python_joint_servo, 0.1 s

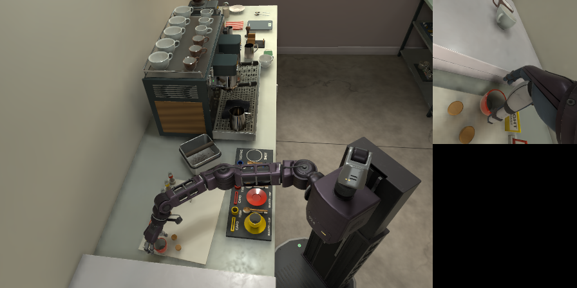R joints 83 39 -80 41 98 -56 -27, 675 -307 52, 0 0 -100, 92 39 0, 77, tips 12 -5 105, 20 84 106, 6 84 106, -9 34 55, -18 32 50. Torso joints 638. Base. Camera 633 297 1208, -27 -61 -74, -87 48 -8
arm.servo_j([1.457, 0.678, -1.403, 0.711, 1.714, -0.970, -0.463])
arm.gripper.move(0.077)
arm.move_thumb(0.012, -0.005, 0.105)
arm.move_index(0.020, 0.084, 0.106)
arm.move_middle(0.006, 0.084, 0.106)
arm.move_ring(-0.009, 0.034, 0.055)
arm.move_little(-0.018, 0.032, 0.050)
torso.move(0.638)
base.move(0.000, 0.000, 0.000)

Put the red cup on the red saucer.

arm.servo_j([1.456, 0.683, -1.405, 0.721, 1.712, -0.969, -0.458])
arm.move_middle(0.006, 0.085, 0.105)
arm.move_ring(-0.009, 0.033, 0.055)
